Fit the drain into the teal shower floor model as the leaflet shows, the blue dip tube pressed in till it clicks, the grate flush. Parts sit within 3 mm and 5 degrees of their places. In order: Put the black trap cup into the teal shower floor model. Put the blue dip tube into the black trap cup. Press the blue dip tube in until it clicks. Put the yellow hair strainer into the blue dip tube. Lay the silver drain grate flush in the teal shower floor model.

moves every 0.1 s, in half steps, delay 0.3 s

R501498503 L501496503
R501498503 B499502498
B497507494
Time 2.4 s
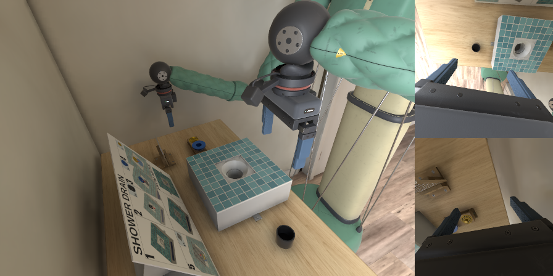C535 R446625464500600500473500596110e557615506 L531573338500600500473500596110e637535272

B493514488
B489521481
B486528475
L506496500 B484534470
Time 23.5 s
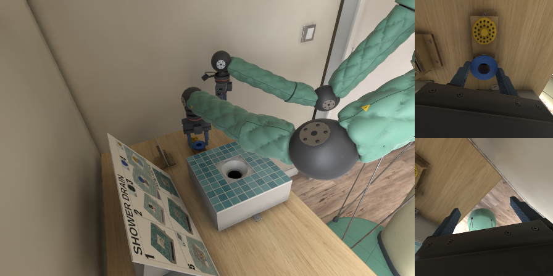C535 R508625486500600500519500598110e626616474 L479641433500600500598500519056e550567329

hold
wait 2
L503466499
L503434497
L509408486
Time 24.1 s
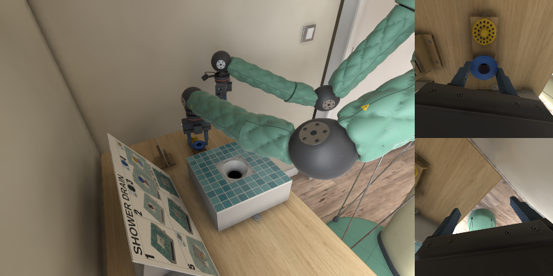C535 R508625486500600500519500598110e626616474 L479641433500600500598500519056e550567329

L521402471e487468466
L531396454e489468447
L539406444501500498500e496474437
L545420431e504482427
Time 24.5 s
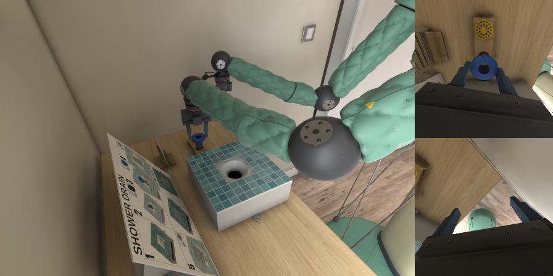C535 R508626486500600500519500598110e626616474 L480628431499600500598501519056e548564326

L553432421e511484419
L559452410
L562472407
L565488404
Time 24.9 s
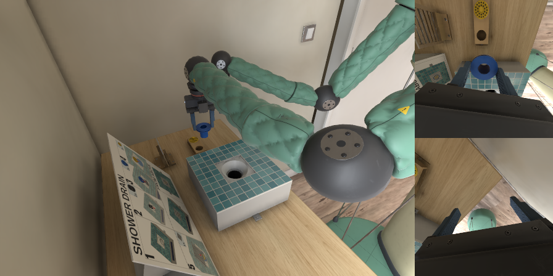C535 R508625486500600500519500598110e626616474 L488610419499600500598501519056e548558310

L568496403
L565510406
L561524411
L546556435
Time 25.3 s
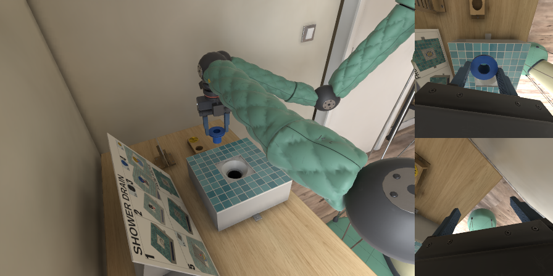C535 R508625486500600500519500598110e626616474 L500605400500600500598500519056e554556288

L532582458
L516584484
L506564496e508520507
L504536501
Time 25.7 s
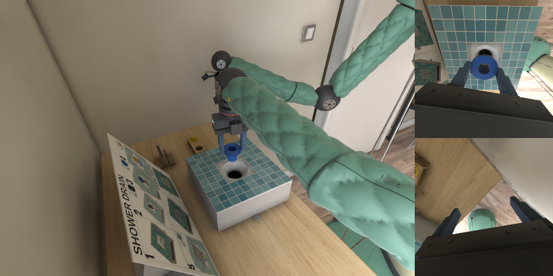C535 R509625486500600500520500598110e626615474 L511613383500600500598500519056e564557270

hold
hold
hold
L502496501
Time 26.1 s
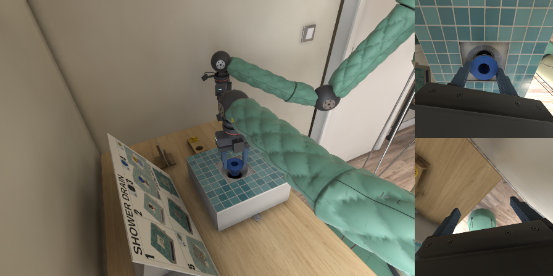C535 R508626486500600500519500598110e626615474 L511625382500600500598500519056e568562269

hold
L501496504
L502496505
hold
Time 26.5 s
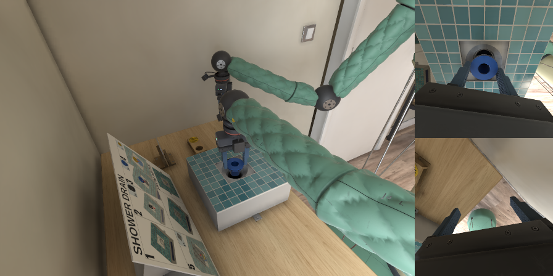C535 R508625486500600500519500598110e626615474 L512625382500600500598500519056e568562269

hold
hold
L502510501
L502522501
L502528501
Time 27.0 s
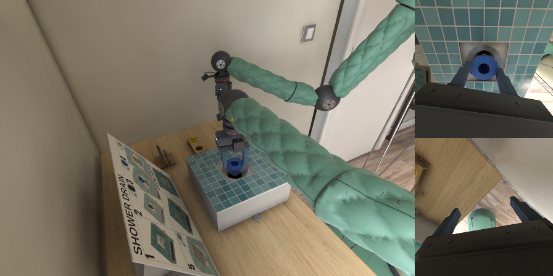C535 R508625486500600500519500598110e626615474 L512625382500600500598500519056e568562269

L502522501499500502510
L504512501499500502504
hold
hold
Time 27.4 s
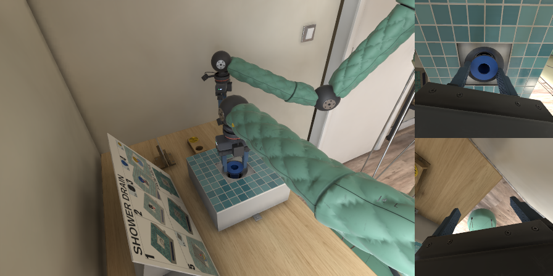C535 R508625486500600500519500598110e626615474 L511630382500600500598500519056e569564270

hold
hold
hold
hold
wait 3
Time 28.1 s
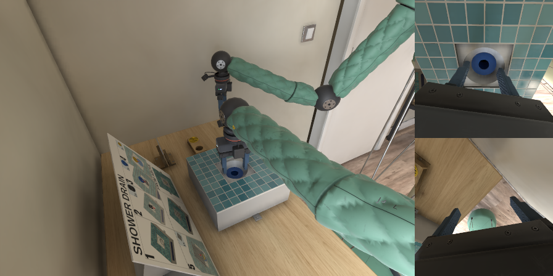C535 R508625486500600500519500598110e626615474 L512631382500600500598500519060e569564270

hold
L504498501500500500468
hold
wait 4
L502502501
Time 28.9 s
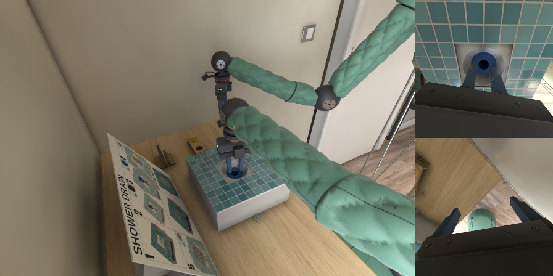C535 R508625486500600500519500598110e626615474 L512631382500600500598500519028e569564270

L501514503
L503522503
L503522503
L501518503
L501518503
